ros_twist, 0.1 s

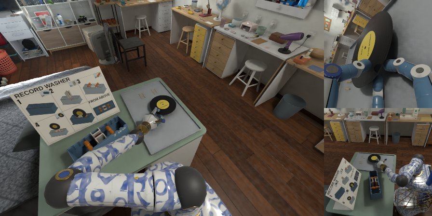R 507 -135 28, 56 -76 -34, -21 27 -94, 23, tips 0 -21 145, 16 9 144, -16 9 145. Base. Camera 9 113 705, 58 -32 -75, -49 -87 0

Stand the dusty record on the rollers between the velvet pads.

twist: {linear: {x: 0.000, y: -0.003, z: 0.003}, angular: {x: 0.00, y: 0.00, z: 0.00}}
gripper: {position: 0.011}
thumb: {thumb_x: 0.000, thumb_y: -0.034, thumb_z: 0.017}
index: {index_x: 0.055, index_y: 0.032, index_z: 0.029}
middle: {middle_x: -0.061, middle_y: 0.035, middle_z: 0.029}
cmd_vel: {linear: {x: 0.000, y: 0.000}, angular: {z: 0.00}}
